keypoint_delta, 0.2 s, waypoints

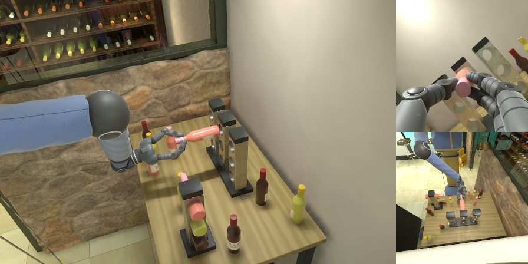R -131 768 949, 95 -21 23, 31 70 -64, 10, tips 0 -16 177, 15 16 178, -15 18 177. Base. Camera 1010, -5 61 79, 100 8 0

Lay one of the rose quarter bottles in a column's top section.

R506499501503506492497491506t500520491i500486494m500487497 B500500500
